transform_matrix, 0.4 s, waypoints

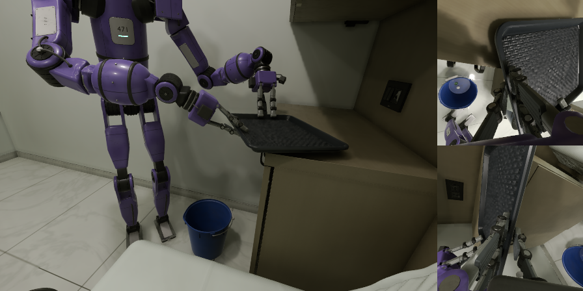R 560 273 390, 29 81 -50, -16 -48 -86, 14. L 467 465 402, 50 -19 -85, 80 -27 53, 11. Camera 1075 -72 593, -81 43 -40, 46 89 3
right matrix: 0.943 -0.160 0.292 0.560 -0.333 -0.478 0.813 0.273 0.010 -0.863 -0.504 0.390; gripper: 0.014
left matrix: 0.328 0.804 0.496 0.467 0.945 -0.268 -0.189 0.465 -0.019 0.530 -0.848 0.402; gripper: 0.011

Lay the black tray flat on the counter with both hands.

right matrix: 0.943 -0.161 0.292 0.572 -0.333 -0.473 0.816 0.304 0.007 -0.866 -0.500 0.381; gripper: 0.000
left matrix: 0.331 0.799 0.503 0.479 0.944 -0.280 -0.176 0.492 0.000 0.533 -0.846 0.391; gripper: 0.000
